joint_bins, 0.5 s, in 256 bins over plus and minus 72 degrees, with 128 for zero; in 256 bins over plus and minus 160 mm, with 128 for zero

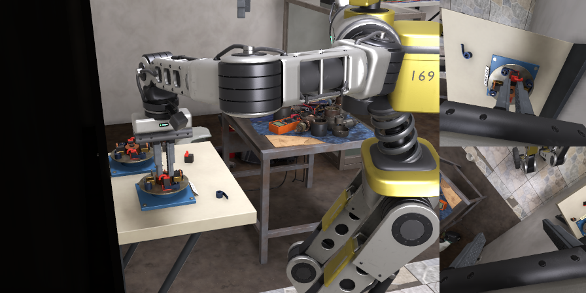R joints -6 130 27 107 -47 93 -150, 344 -313 307, 0 0 -100, 0 100 0, 110. L joints 98 53 -103 105 93 -82 -14, 437 239 68, 0 0 -100, 91 42 0, 11. Torso joints 378. Base. Camera 168 1118 511, 16 -90 -40, -99 -17 -1

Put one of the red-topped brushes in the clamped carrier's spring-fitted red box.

128 128 128 128 128 128 128 255 126 128 128 128 127 130 128 0 128 128 128 128
